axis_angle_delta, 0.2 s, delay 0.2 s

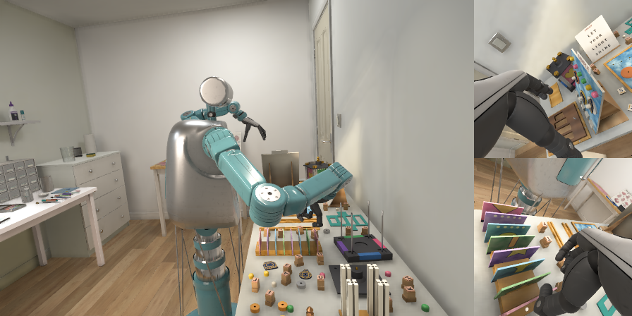R 341 -322 86, -10 -3 -99, -32 95 1, 29, tips 16 17 107, 16 77 107, 6 44 74. L 360 400 333, 0 0 -100, -99 17 0, 96, tips 15 12 123, 21 -106 124, 4 -106 125. Base. Camera -66 -1191 507, 19 97 -17, 98 -21 -8

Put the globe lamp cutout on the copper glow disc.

right position: -4.6 -8.7 -0.9; rotation: -0.17 0.31 0.94 6.8; gripper: 2.9; thumb: 0.0 0.1 -0.1; index: -0.1 0.0 0.0; middle: 0.0 0.0 0.0
left position: 0.0 0.0 0.1; rotation: 0.90 -0.22 0.37 0.1
